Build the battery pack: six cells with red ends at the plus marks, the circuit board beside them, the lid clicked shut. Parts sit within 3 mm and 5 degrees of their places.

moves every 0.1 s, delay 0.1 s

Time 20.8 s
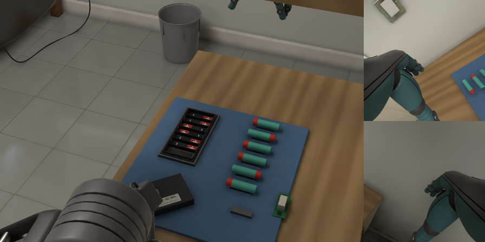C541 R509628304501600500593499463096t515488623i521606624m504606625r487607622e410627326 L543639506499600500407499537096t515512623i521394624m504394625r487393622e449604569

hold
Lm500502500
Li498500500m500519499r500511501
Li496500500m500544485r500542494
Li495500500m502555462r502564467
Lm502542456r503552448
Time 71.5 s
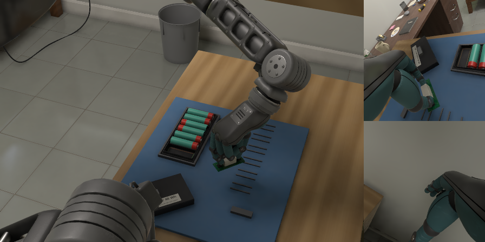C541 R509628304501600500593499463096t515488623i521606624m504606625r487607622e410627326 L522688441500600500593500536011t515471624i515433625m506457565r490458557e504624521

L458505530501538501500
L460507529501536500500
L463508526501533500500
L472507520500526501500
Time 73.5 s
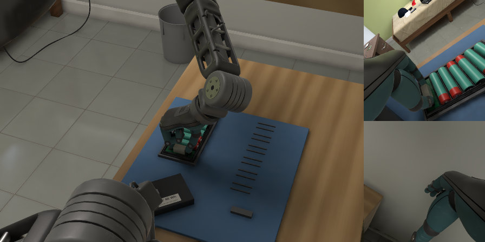C541 R509628304501600500593499463096t515488623i521606624m504606625r487607622e410627326 L498698459499600501592501462012t515471624i515433625m506456563r490457556e501624527

hold
L500501500
hold
hold
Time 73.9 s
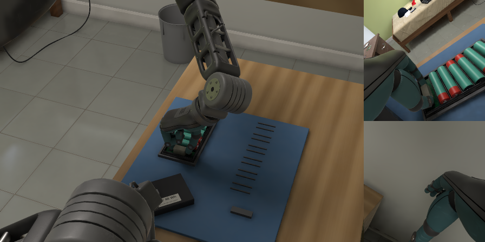C541 R509628304501600500593499463096t515488623i521606624m504606625r487607622e410627326 L498699459499600501592501462012t515471624i515433625m506456563r490457556e501625527

L500499500t500492498i501508499m500499500
L500498500t500497500i500503500m500499500
L500498500t500501500i500499500m500501500
L500497500i500500499m500501500
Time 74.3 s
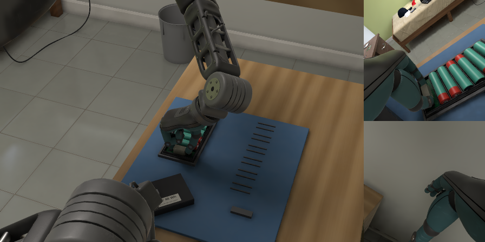C541 R509628304501600500593499463096t515488623i521606624m504606625r487607622e410627326 L498698459499600501592501462013t515472624i515432625m506455563r490457556e501624527

L500492500t500502500i500498500
L499485498499499500500t500504500i500496500
L495480488499494500500t500516500i500485500m500500504r500501504
L490480477500487500500t500514500i500488500m500500506r500501505
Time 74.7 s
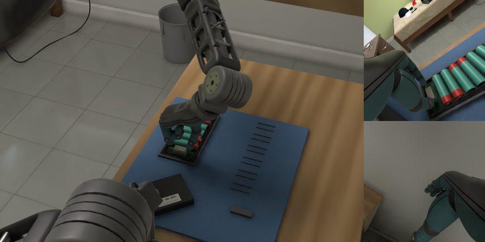C541 R509628304501600500593499463096t515488623i521606624m504606625r487607622e410627326 L498694458499600500593501463018t515475624i515429625m506456563r490457556e502624528

L484485464500479500500m500500506r500501506
L481491457500474501500m500500506r500501505
L479496455500472501500m500500505r500501505
L479500455500472501500m500500504
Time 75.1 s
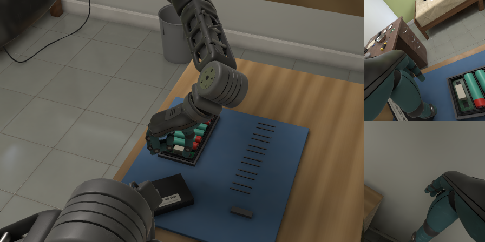C541 R509628304501600500593499463096t515488623i521606624m504606625r487607622e410627326 L492689446499600500599501488035t515488624i515418625m506456570r490459562e500627524

L481502458500474501500
L484504463500477500500
L488505472499482500500m500500501
L491505481499487500500
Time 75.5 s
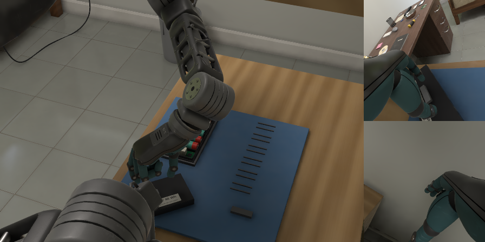C541 R509628304501600500593499463096t515488623i521606624m504606625r487607622e410627326 L483690427498600501596501528036t515488624i515418625m506456574r490459566e495633517

L495503491
hold
L501500500500500500500
hold
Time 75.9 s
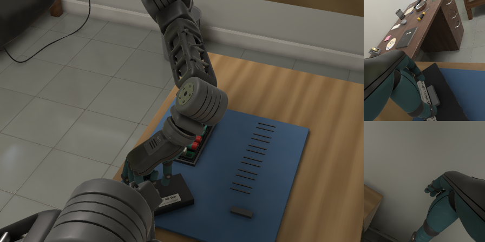C541 R509628304501600500593499463096t515488623i521606624m504606625r487607622e410627326 L482691423498600500593502535036t515488624i515418625m506456574r490459566e492635515

L500501500
L499506501
L499512501
L499513501
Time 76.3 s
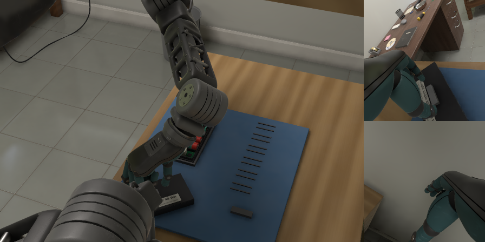C541 R509628304501600500593499463096t515488623i521606624m504606625r487607622e410627326 L482692423498600500593502536036t515488624i515418625m506456574r490459566e492635515

L499511500t500495500i500505500
L499508500
L500505500i500505500
Lt500496500i500505500
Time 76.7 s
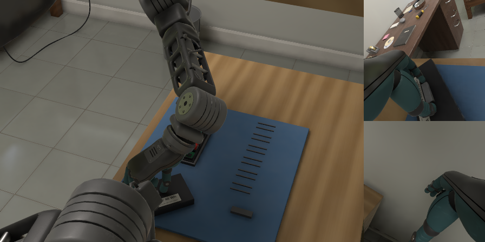C541 R509628304501600500593499463096t515488623i521606624m504606625r487607622e410627326 L481696424498600500593502536030t515484624i515422625m506456574r490459566e491636515

Lt500496500
Lt500501500i500501500
Lt501497499i501504499m500500499
L500499501t501492499i501508499m500500497r500500497
L500491501t501489498i501510498
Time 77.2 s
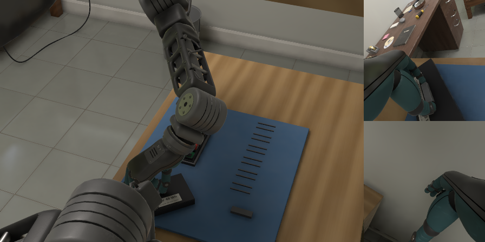C541 R509628304501600500593499463096t515488623i521606624m504606625r487607622e410627326 L481697423498600500593502535027t515483624i515425625m506456574r490459566e491636515

L501483503500499500500m500500497r500500497
L506476513500495500500t500489498i501511498m500500497r500500497
L511474527500489500500m500500497
L516479541500483500500m500500497r500500497
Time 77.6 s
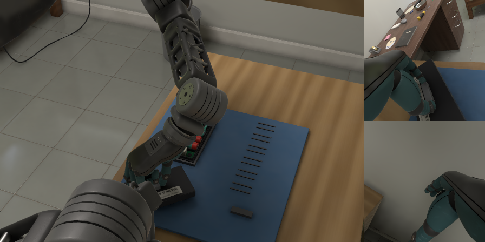C541 R509628304501600500593499463096t515488623i521606624m504606625r487607622e410627326 L482691425498600500592502538024t515481624i515427625m507456570r490459562e492635518

L520487548500478500500m500500497r500499497
L521494551500476500500
L522498551500476500500m500500497r500499497
L522501551500476500500
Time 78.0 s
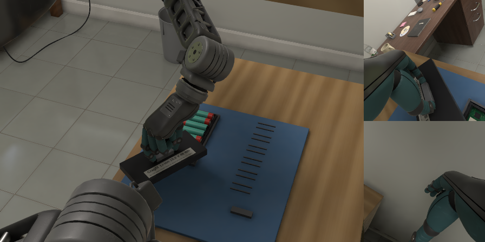C541 R509628304501600500593499463096t515488623i521606624m504606625r487607622e410627326 L490684443499600499578502563024t515481624i515427625m507456567r490459558e488625541

L521503550500477500500m500500497r500499498
L520505548500478500500
L518506543500480500500e495455531
L515507534500484500500m500499499r500499500
